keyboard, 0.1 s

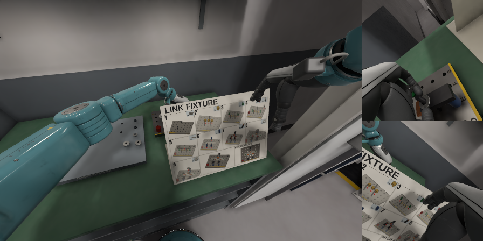R 218 198 245, 0 100 0, 3 0 100, 96, tips 15 -12 123, 21 106 124, 4 106 125. L 6 432 493, 0 100 0, -86 0 -51, 15, tips 17 -26 107, 17 -67 108, 6 -45 64. Base. Camera 496, 0 69 72, 100 0 0

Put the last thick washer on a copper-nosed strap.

L> middle 0 -1 2
